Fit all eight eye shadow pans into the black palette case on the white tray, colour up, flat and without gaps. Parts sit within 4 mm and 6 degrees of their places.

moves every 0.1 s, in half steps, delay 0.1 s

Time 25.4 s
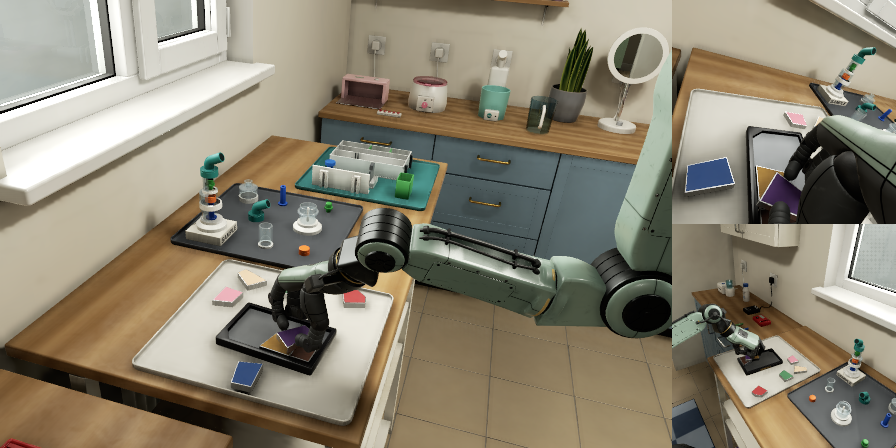C527 R490645432486598488437501578017t522531629i523580631m508554576r486552567e605600407

R496504538500456500500
R496504536500458500500
R497504528502468502500
R499506516502480502500
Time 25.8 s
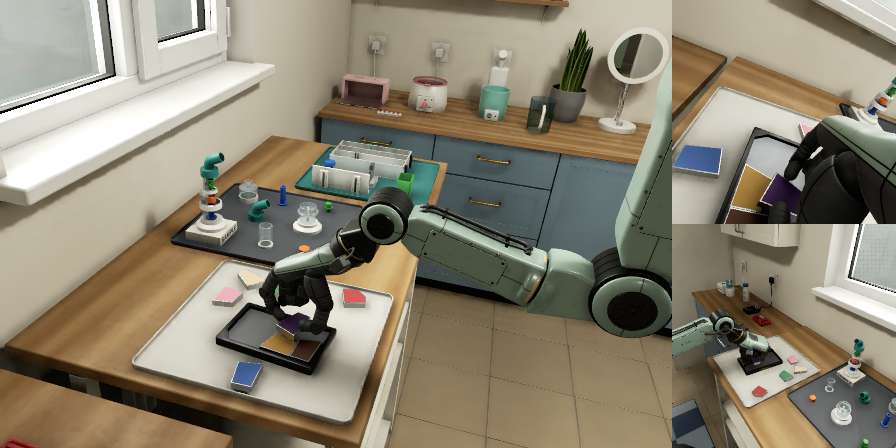C527 R489645440491598483415501553017t522531629i523580631m508554576r486552567e602600407

R499504506
R500502502
R500502500500500500500
hold
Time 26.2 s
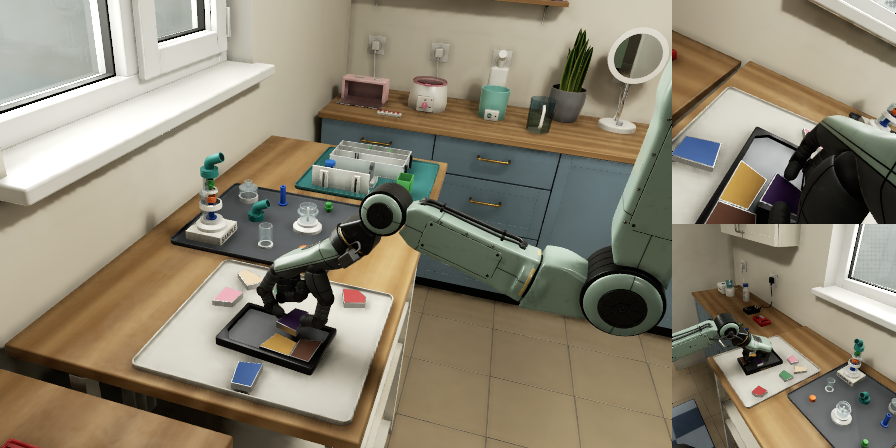C527 R489645442491598483410500545017t522531629i523580631m508554576r486552567e601600408

hold
R500506500
R502508498
R502510498
R500512498
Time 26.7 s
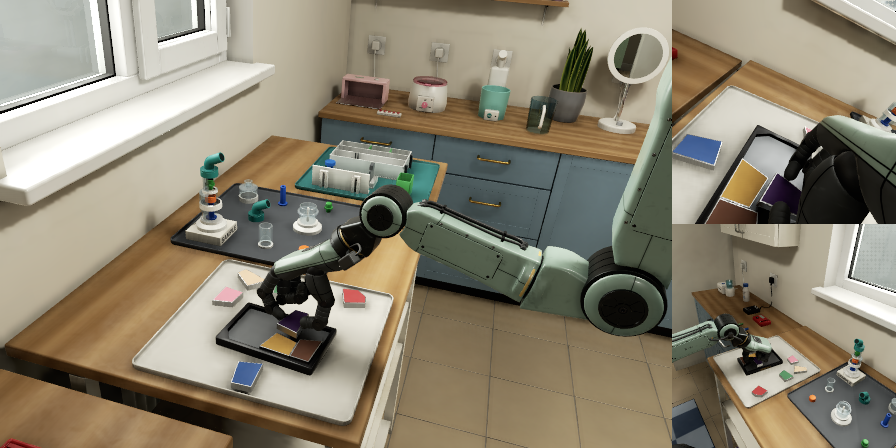C527 R489646442491598483411500545017t522531629i523580631m508554576r486552567e602600408

R501510496
R501506494
R501504494500498500500
R500504498
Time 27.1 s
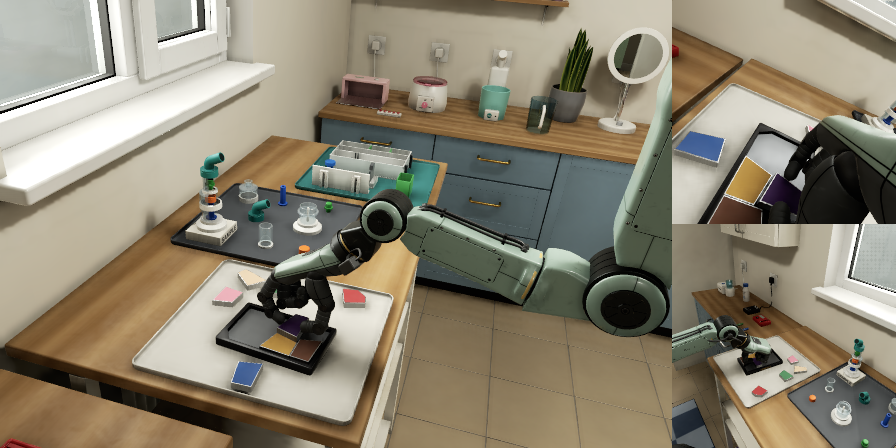C527 R489648441491598483410500545017t522531629i523580631m508554576r486552567e602600407

R500506500
R500510500
R500512498
R500510498t500505498i501493497
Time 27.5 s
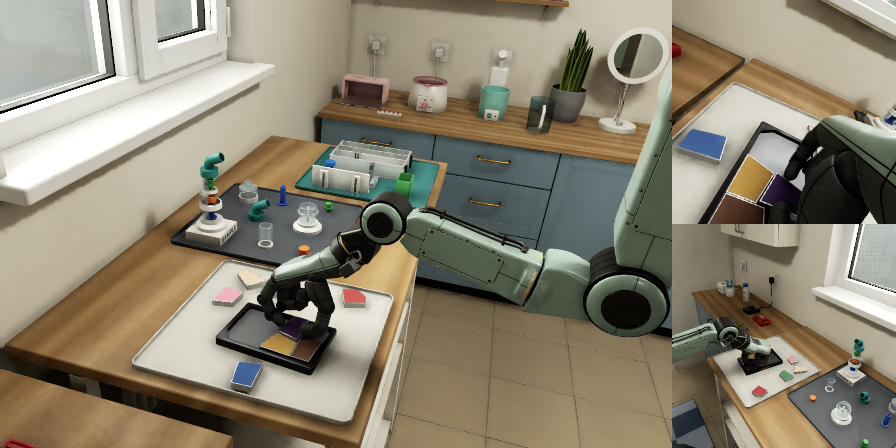C527 R489649441492598483410500544017t522531629i523580631m508554576r486552567e602600407

Rt500502499i500498499
Rt500499500i500501500
hold
Rt500498500i500501500
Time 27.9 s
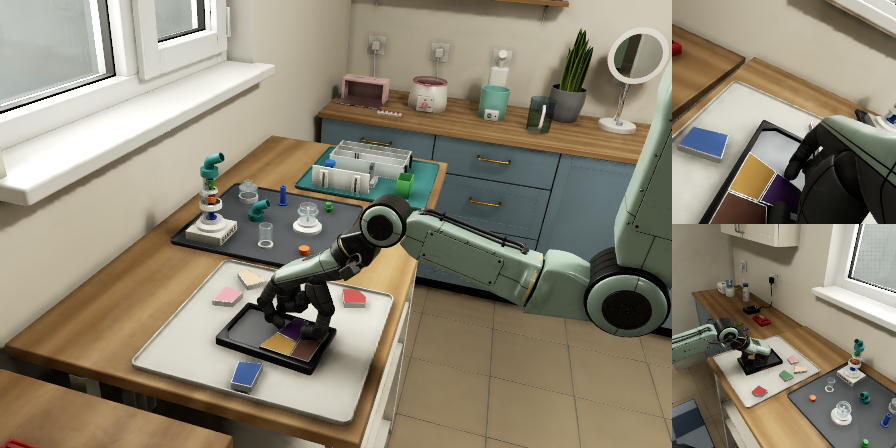C527 R489650440492598483410500544017t522531629i523581631m508554576r486552567e602600407

Rt500497500i500503500m500499505r500498505
Rt500499500m500498508r500497507
Ri500502499m500498509r500497508
Rm500500507r500499507
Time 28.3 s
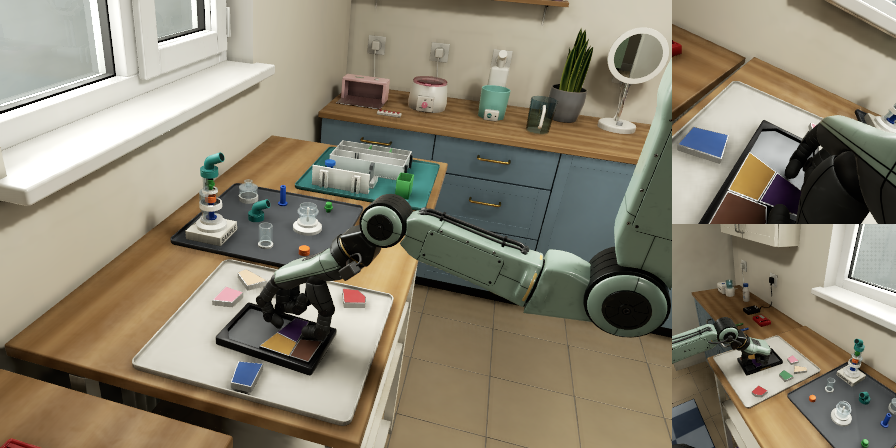C527 R489650440492598483410500544020t522528629i523584631m508552582r487549573e602600407

R500500500m500501505r500499505
R500498500m500501503r500500503
R500488500m500500502r500500502
R502480502t500498500i499502500
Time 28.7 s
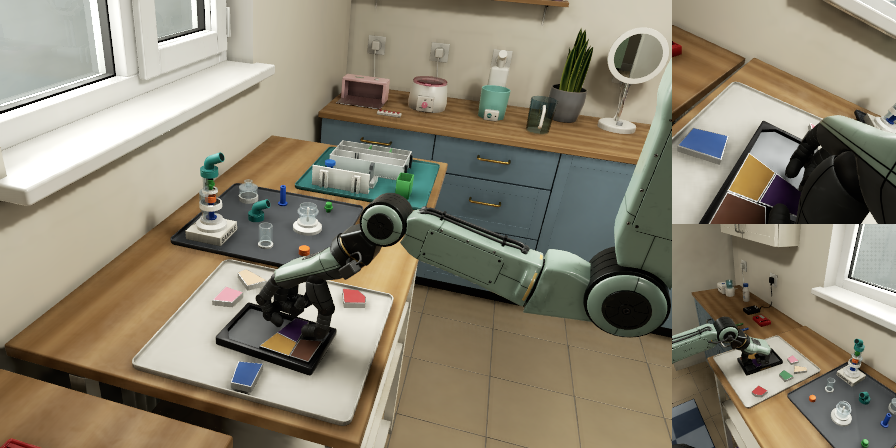C527 R489649440492598483410500544020t522529629i523584630m508552589r487548579e602600407

R497482520498496502500t500497500m500500501
R493486541493492503500
R488492571489486502500i500501500
R482498594487480504500
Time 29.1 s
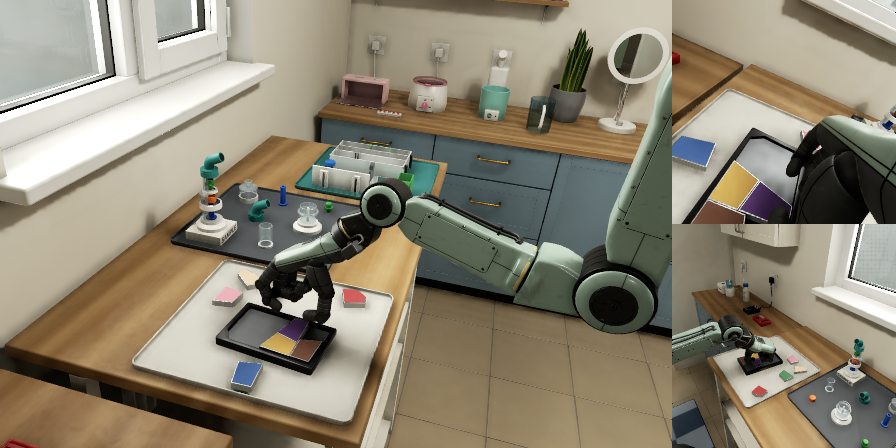C527 R489644447491597479408500540024t522526629i522586630m508552590r487548580e600600409

R480500604485480506500
R482504604485480506500
R485506591487482504500
R489508565491488503500
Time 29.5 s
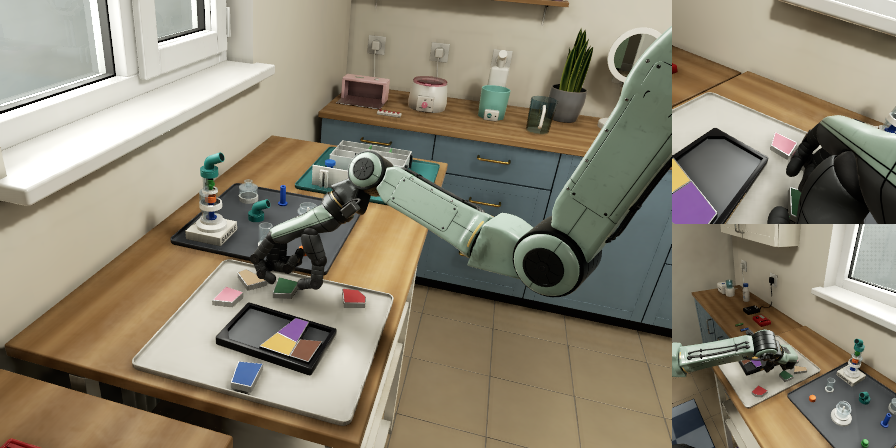C527 R484644469492594467403500525024t522526629i522586630m508552590r487548580e584597424

R494508537496494501500
hold
hold
R500502498502500500500
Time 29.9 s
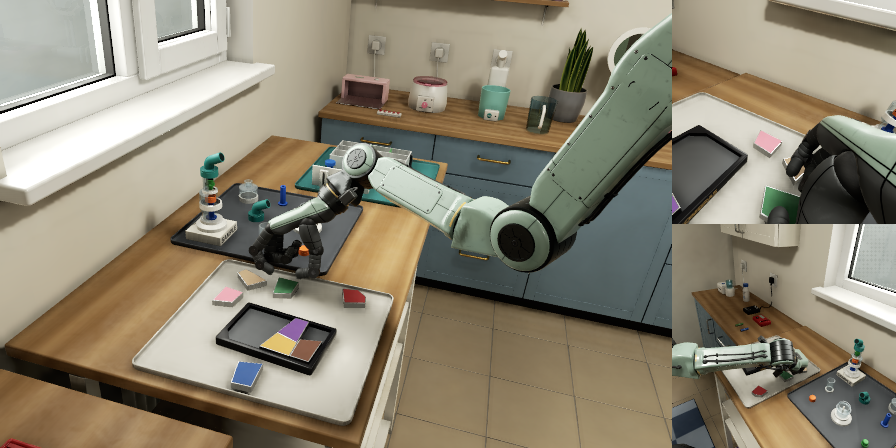C527 R483645476492593463402500520024t522526629i522586630m508552590r487548580e578594433

hold
hold
hold
R500524500
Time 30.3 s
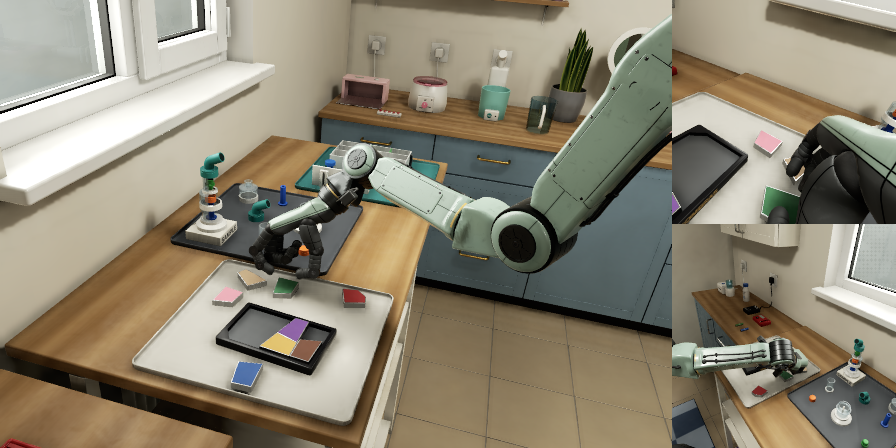C527 R483645476492593464402500520024t522526629i522586630m508552590r487548580e578594433

R500544500
R500536502
R500518502500500500500t500502500i500498500
Rt500505500i500495500
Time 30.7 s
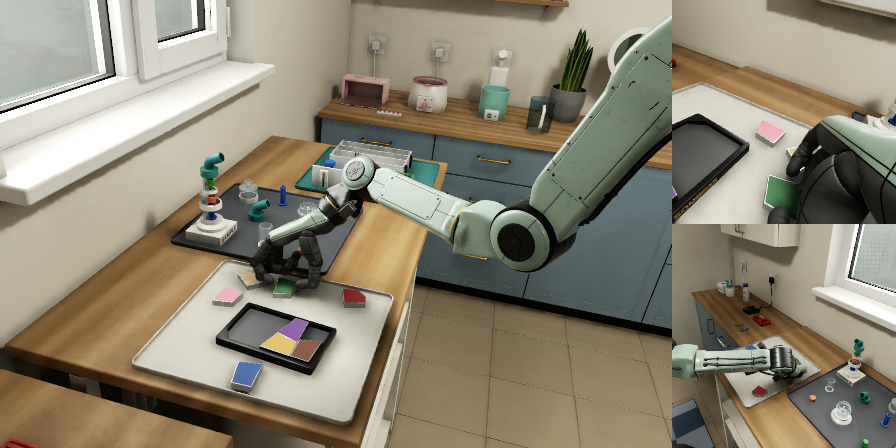C527 R483652476493593463402500520024t522526629i522586630m508552590r487548580e578593433

hold
Ri501495500
Rt500498500i500499500
Rt500500499i500497499m500500499r500500499
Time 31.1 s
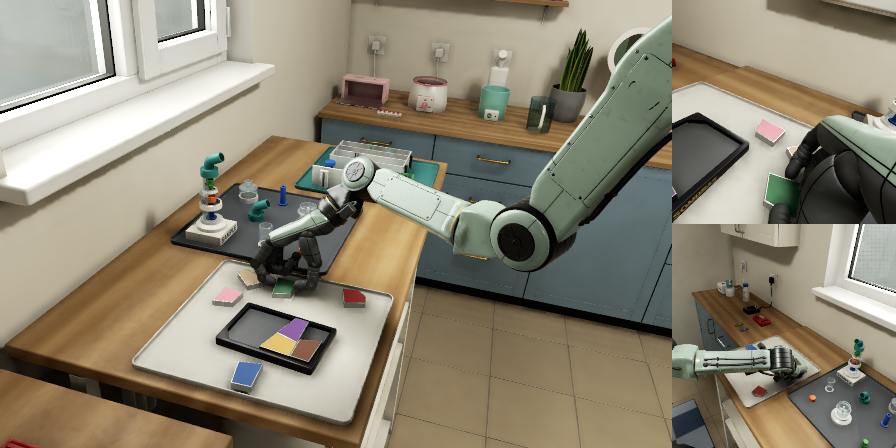C527 R483652476492593463402500520019t522530629i523582631m508552590r487548580e578593433

Rt501504498i501495498m500499496r500500496
Rt501507498i501492497
R500500500m500500496r500500496
R500484500t500508497m500500496r500500497
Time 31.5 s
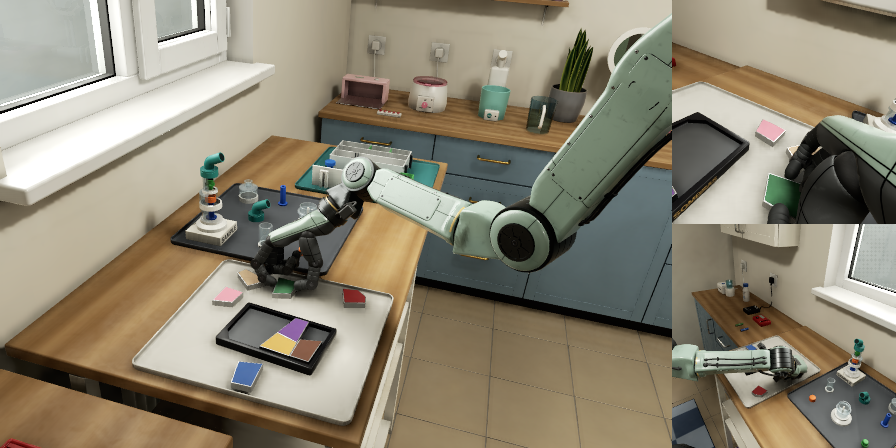C527 R483652476493593463402500520018t523529629i523581630m508552586r487549576e578593433

R500468500t500508497m500500496r500500497
R499470496500508500500m500500496r500501497
R500482490500520500500m500500496r500501497
R501492482500536500500
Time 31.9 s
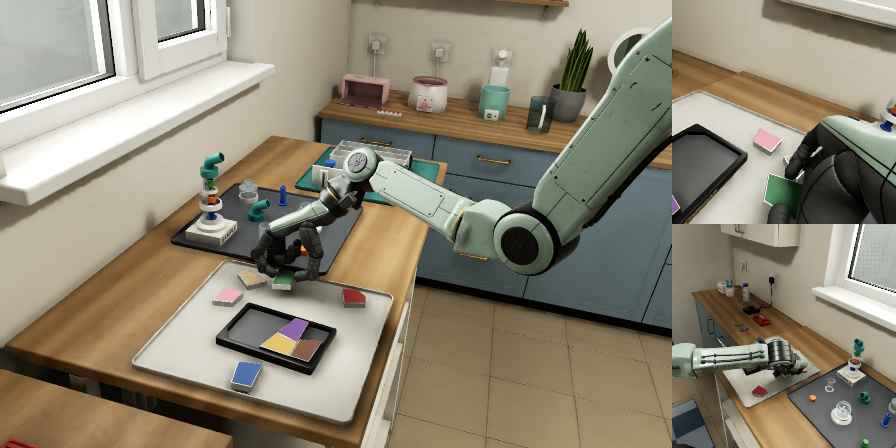C527 R483646475491593464403500525018t523529629i523582631m508552581r487549572e579594432

R500496474500548500500m500500497r500501497
R499500469500552500500
R499502471500550500500m500501498r500501498
R498502473500546500500
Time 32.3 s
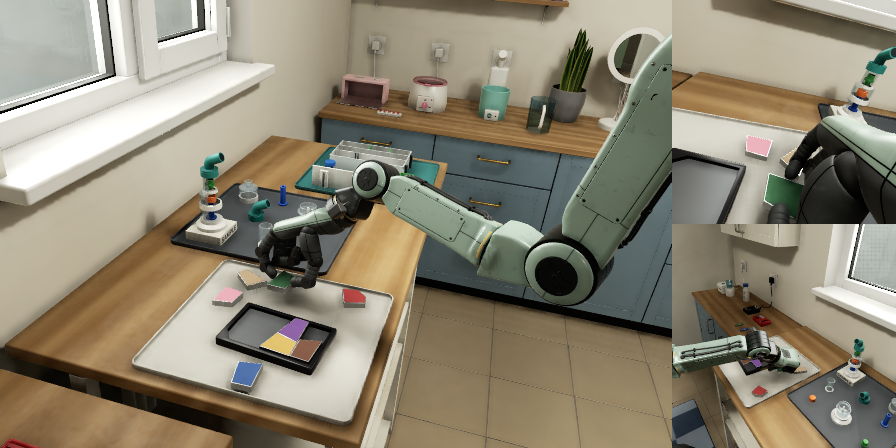C527 R483645470479593469418500557018t523529629i523582631m508552577r486550569e587598420

R498502475500546500500m500502499r500501499
R498504475500544500500
R498504475500542500500
R498502475500542500500
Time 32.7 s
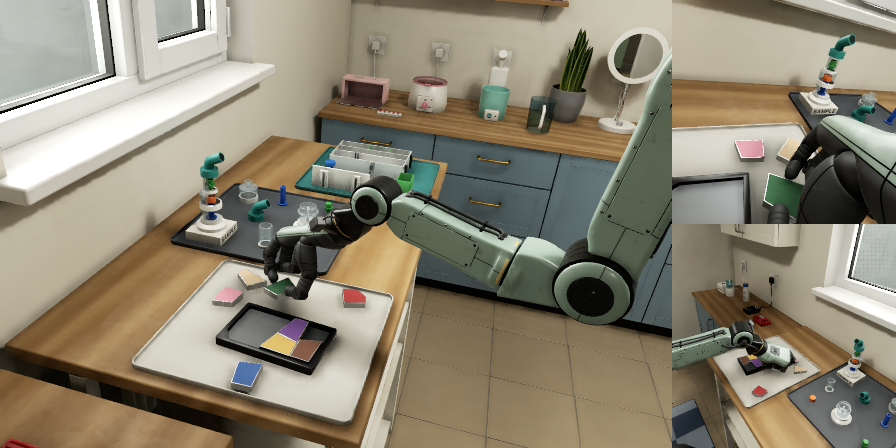C527 R482645464470593478443500582019t523529629i523582631m508554576r486551568e594600412

R498502475500544500500
R498502477500544500500
R496502475500546500500
R496502473500548500500
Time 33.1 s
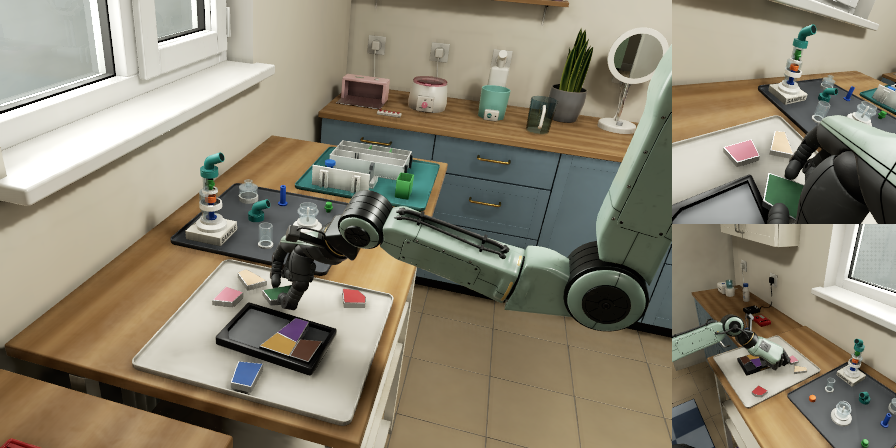C527 R482645459464593490473500596019t523529629i523582631m508554576r486551568e596600410

R495502471500550500500
R495504469498556500500
R495504469498558500500
R493506468498556498500
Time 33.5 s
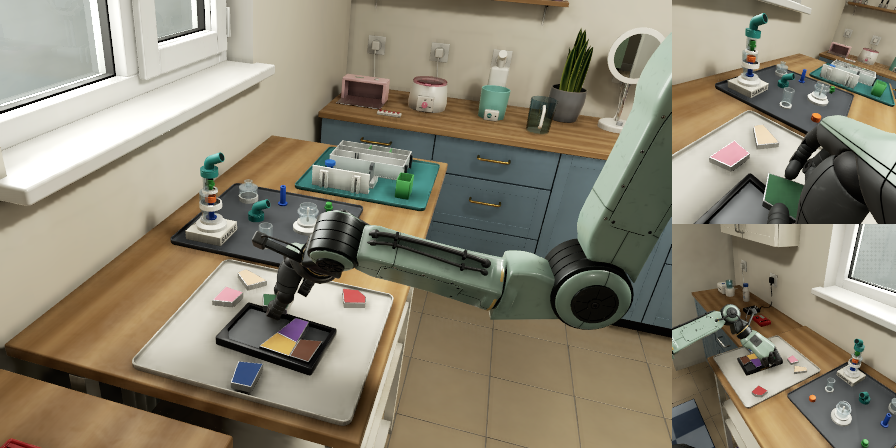C527 R481645453462592505514500599019t523529629i523582631m508554576r486551568e589599409

R495506473498548498500
R497506481498534498500
R498506489498520498500
hold
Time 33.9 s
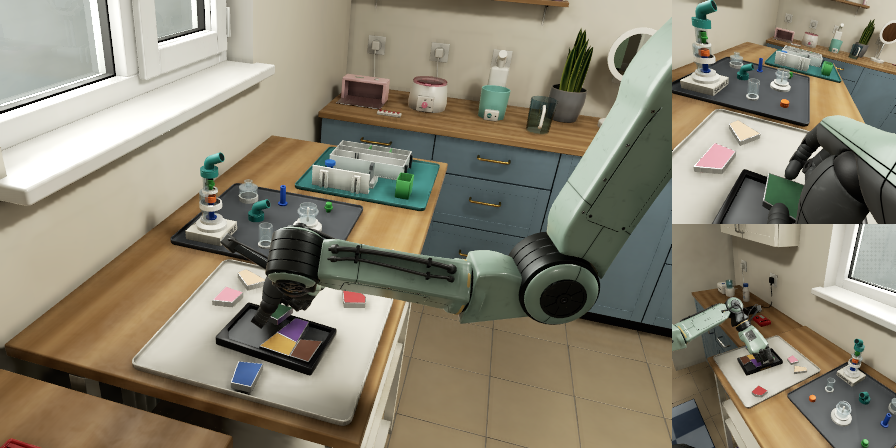C527 R480645449466593517544500590019t523529629i523582631m508554576r486551568e576597408

R500502500
hold
hold
R502506500
R504508501
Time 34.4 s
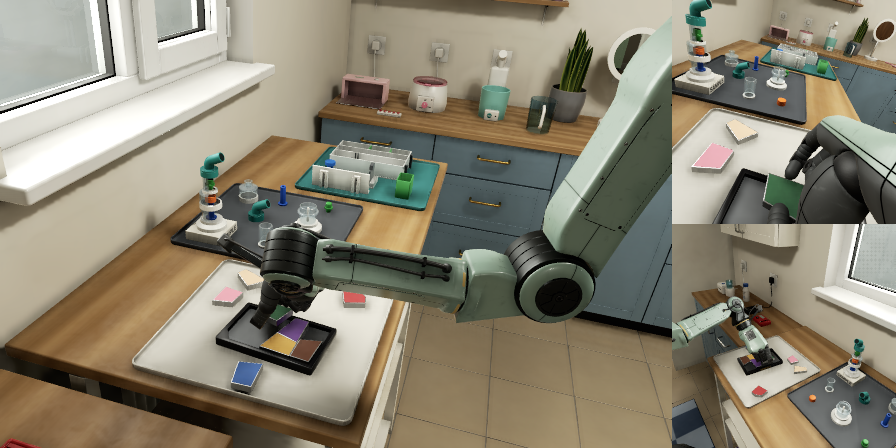C527 R480645448467593517546500589019t523529629i523582631m508554576r486551568e574596408

R502512502500500498500
R500512500
R500510498
R502506498
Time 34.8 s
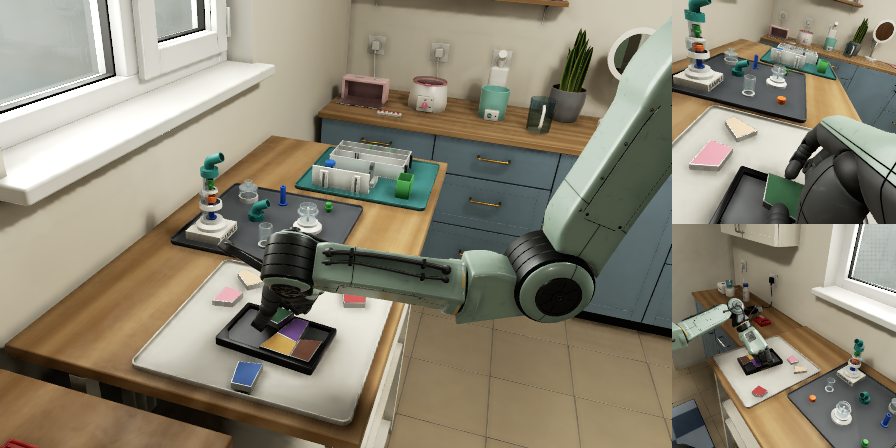C527 R480647448468593517546500589019t523529629i523582631m508554576r486551568e574596408

R502508498
R502510500t499508497i502491497
R502510500
R504510503t499506498i501493498
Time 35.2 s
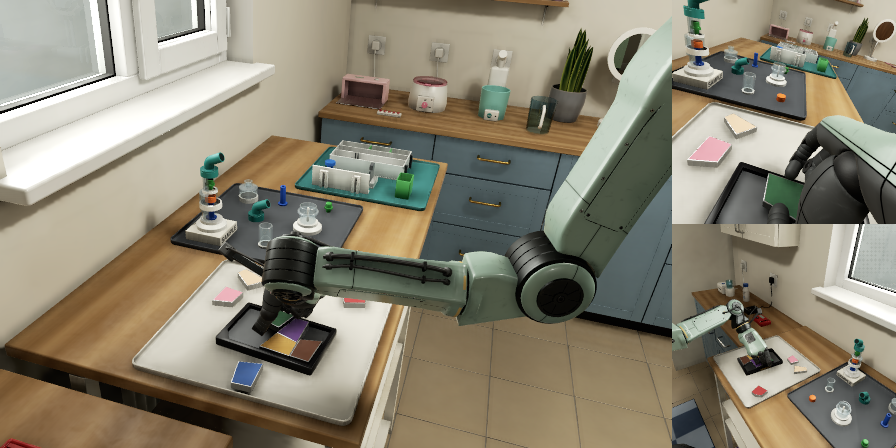C527 R481649448468593517546500589019t523529629i523582631m508554576r486551568e575596408

Rt501502499i500498499
Rt501500500i499500500
Rt501499500i500501500
Rt500498500i500501500
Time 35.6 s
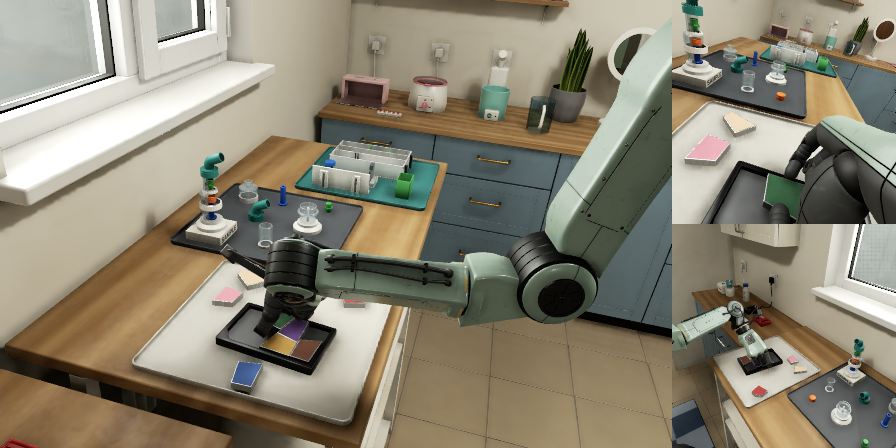C527 R481650448468593517546500589019t523529629i523582631m508554576r486551568e575596408

Rt500498500i500502500m500500501r500500501
Rt500498500i500504500m500499506r500498505
Rm500498509r500499506
Ri500502499m500498509r500499506
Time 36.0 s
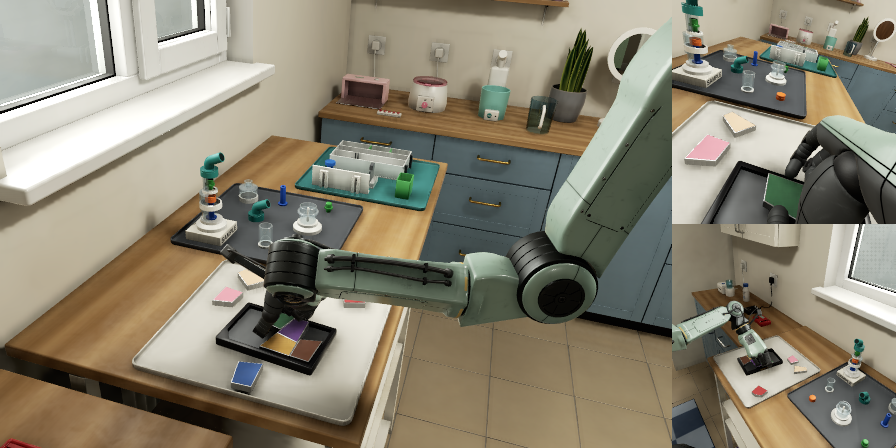C527 R481650449468593517546500589023t523527629i523585631m508553580r487550571e575596408

Rm500500507r500499506
Rr500499505
R500500500r500499504
R500496500m500500501
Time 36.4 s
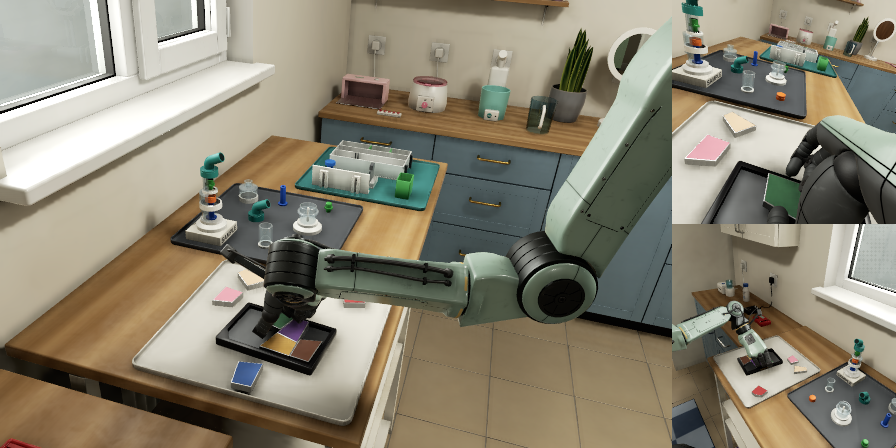C527 R481650449468593517546500589024t523526629i523586630m508553588r487549578e575596408

R500488500m500500501
R500480502t500502499i500499500
R491482519500506500500
R481486539500514500500t500504499i500497499m500500498r500500499
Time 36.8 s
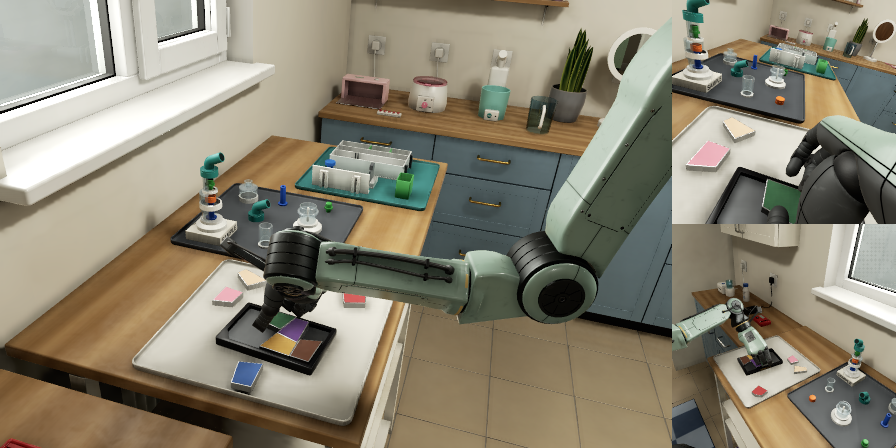C527 R481646449468593517546500589023t523527629i523586630m508553589r487549579e576596408

R464492569500524500500t500502500i500498500m500500501r500500501
R451496595500532500500i500498500m500499500r500500499
R454498594500530500500m500500501r500500501
R462502581500526500500t500501500i500498500m500500499r500500499
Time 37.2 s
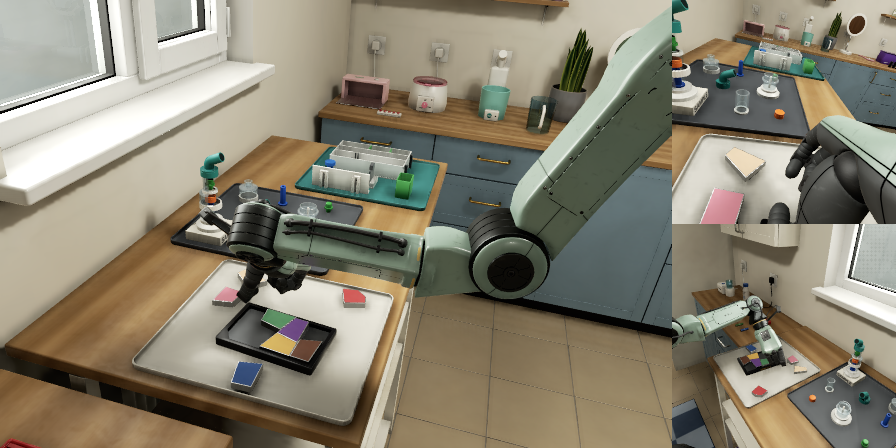C527 R473644466471593523563500578019t523530628i523583630m508552589r487549579e561591412

R466504571502524502500t499500500i500500501m500501500r500500501
R472506558502520502500
R478508543500514500500t500499500i500501500m500500501
R488506522500508500500
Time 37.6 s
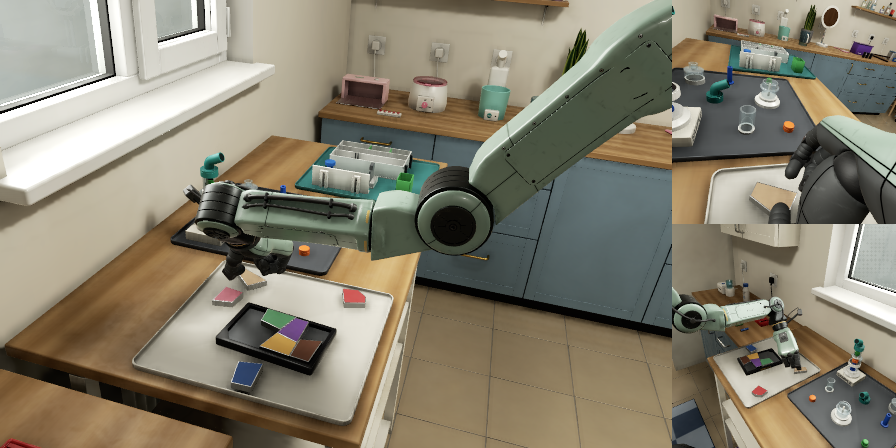C527 R466645481475593528575500566019t522530628i523583631m508553589r487549580e544580421

hold
hold
R500502498
hold
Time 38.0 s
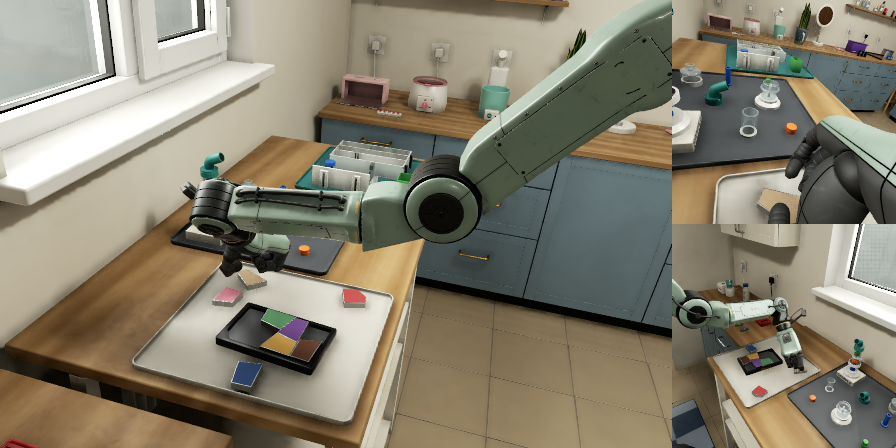C527 R465645483476593528576500565019t522530628i523583630m508553590r487549580e540577423

R498514502
R500534502
R502540500
R500526500
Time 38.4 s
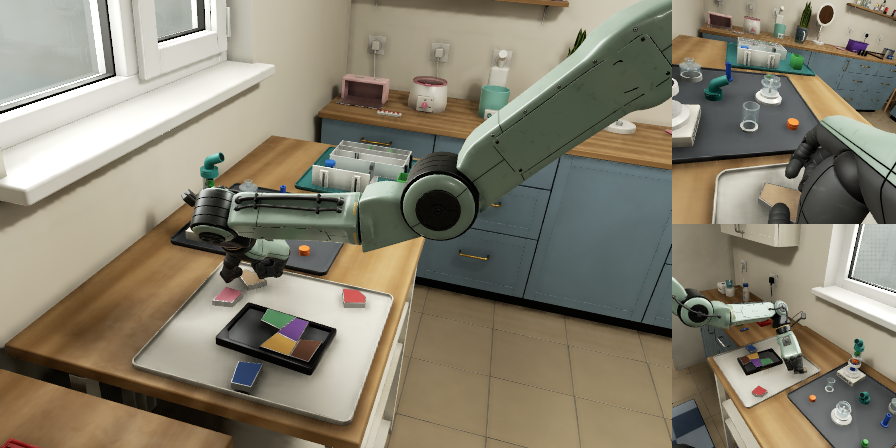C527 R466650483476593528576500565019t522530628i523583630m508553590r487549580e539576423

R498512502t500503500i500497500
R498506500500502500500t500505500i501495500
R500504500
Ri501495500
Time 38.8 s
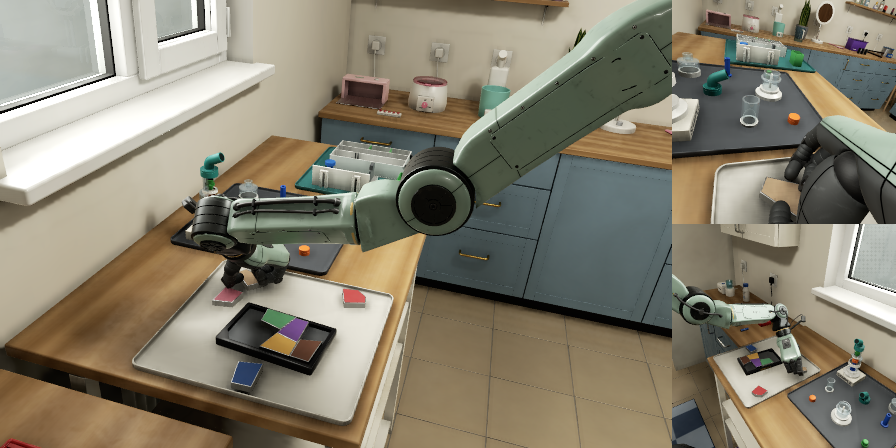C527 R465652483476593529577500564014t522533629i523580630m508553590r487549580e537574424

Rt500498500i500499500
Rt500501499i500497499m500500498r500500498
Rt500504498i500495497m500499496r500500496
Rt501507498i501492497
R498494500t500507498m500500496r500500496
R500478500m500500496r500500497
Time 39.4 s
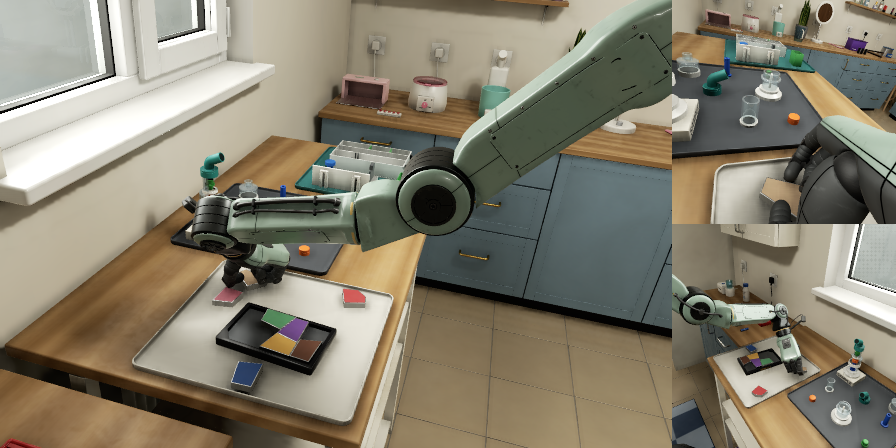C527 R465652483476593529577500564013t522533629i523578630m508552587r487549577e537575424

R500470498500496500500m500500496r500500497
R501476492500488500500t500508497m500500496r500501497
R505486483500476500500
R507494473500464500500m500500496r500501497
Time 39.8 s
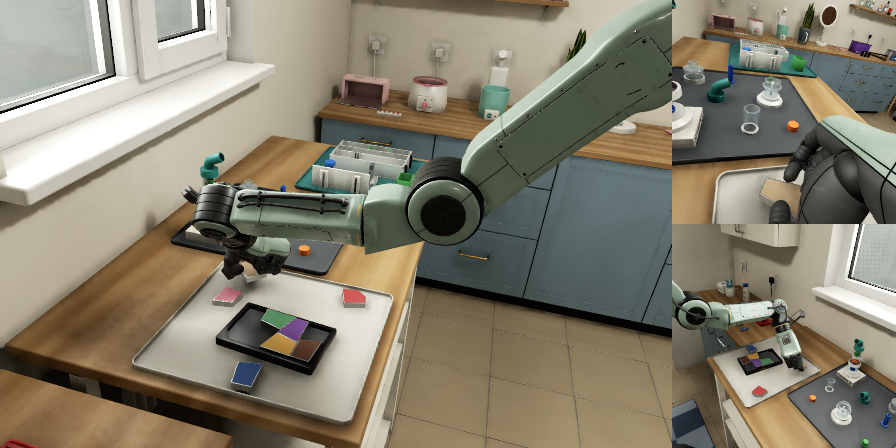C527 R466646482475593527574500567013t522533629i523578631m508552582r487549573e542578422

R510498467502456500500
R513498462502446500500m500501497r500501497
R514500456500440500500
R512502453500438502500
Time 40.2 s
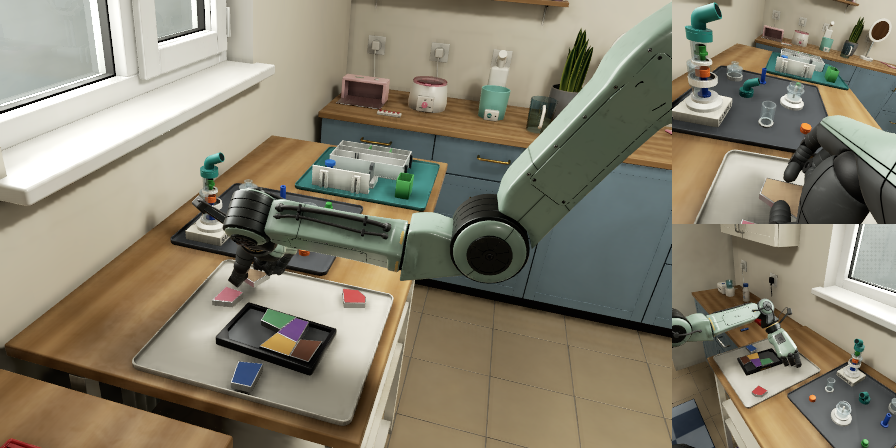C527 R467645474468593517547500588013t522533629i523578631m508552577r487550569e559590417

R512504455500436502500m500501499r500501499
R512504455500436500500
R510504455500438502500
R510504455500438502500
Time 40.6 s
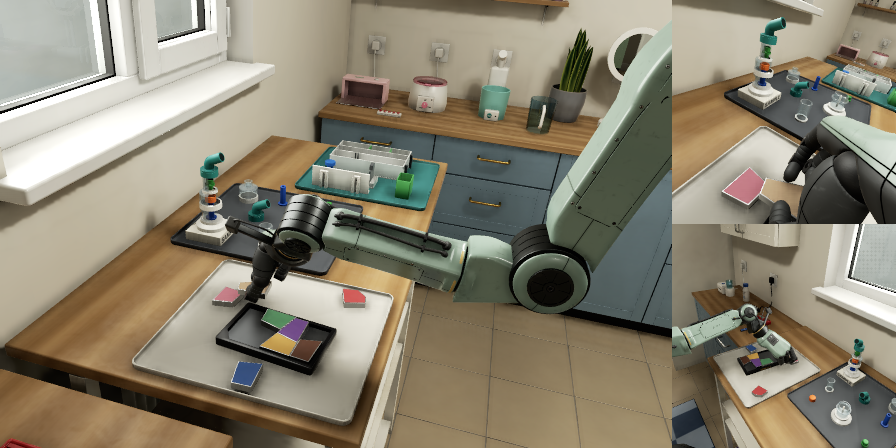C527 R470645463464593500500500600014t522533629i523578631m508554576r486551568e578597413

R510504455500438502500
R507502457500440502500
R507502459500442500500
R507504459498444500500
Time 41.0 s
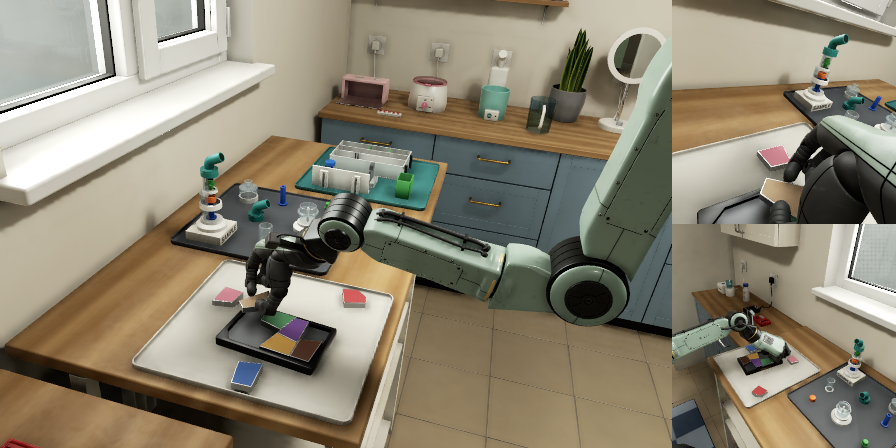C527 R472645452467593484454499589014t522533629i523578631m508554576r486552568e591599411

R507506459498444502500
R505504460498446502500
R504504462498448500500
R503506470498458500500
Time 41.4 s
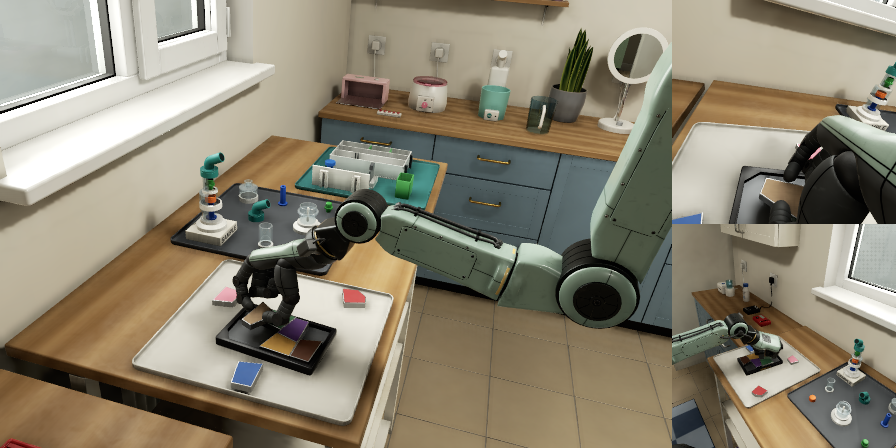C527 R474645442477593472421499562014t522533629i523578631m508554576r486552568e594600411

R501508480498472500500
R500506488498484500500
R501504496
hold
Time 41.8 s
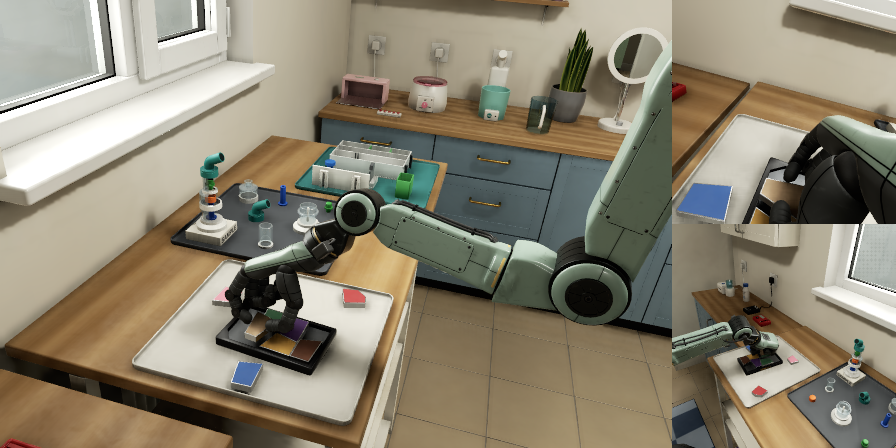C527 R475645437484593467409499542014t522533629i523578631m508554576r486552568e592599412

R500502500498500500500
hold
hold
R500508500
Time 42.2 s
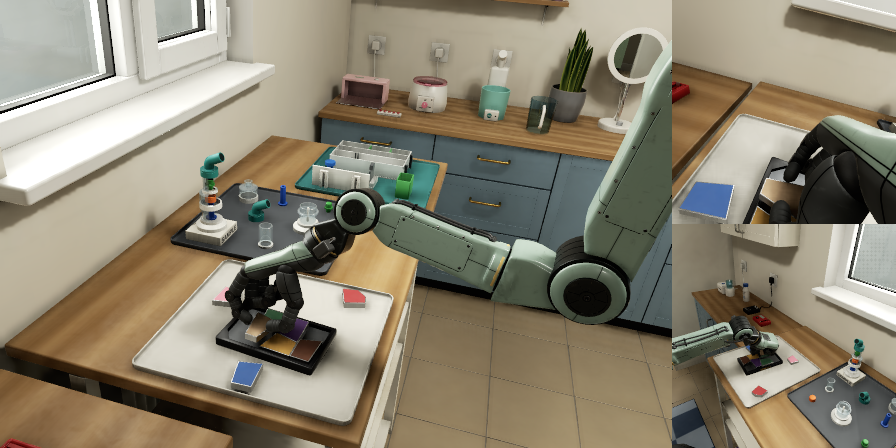C527 R475645437484593466409500541014t522533629i523578631m508554576r486552568e592599412

R502514500498502500500
R504514503
R504510503
R502508502
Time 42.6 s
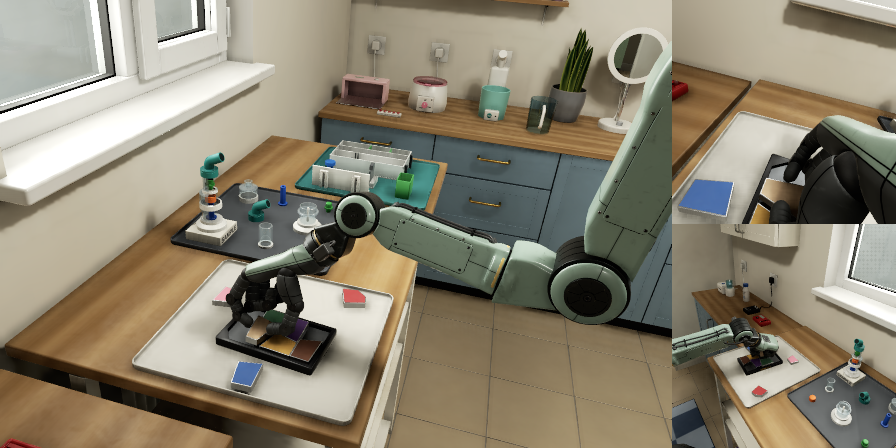C527 R476647437484592465409500542014t522533629i523578631m508554576r486552568e592599412

R500510500
R502510500
R506506499
R506504499t500504498i500497499
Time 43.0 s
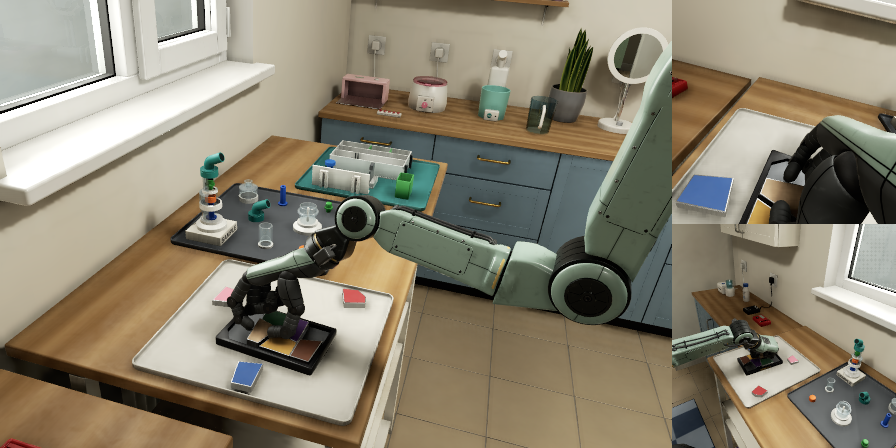C527 R476649437484592465409501542014t522533629i523578631m508554576r486552568e592600412

Rt500499500i500499500
Ri500501500
hold
Rt500498500i500502499
